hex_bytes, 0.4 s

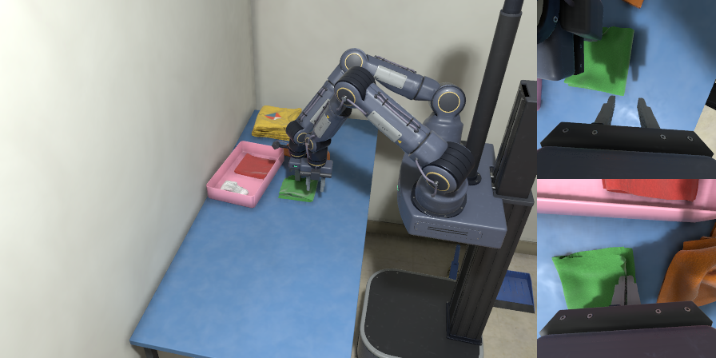R 82 1132 1507, 2 99 11, 25 -11 96, 2. L 138 1087 1380, -1 100 10, 99 2 -17, 39. Base. Camera 1159, -2 60 80, 100 3 0

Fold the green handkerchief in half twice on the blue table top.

8087F075F800800800FED800800800800800800A44800800800
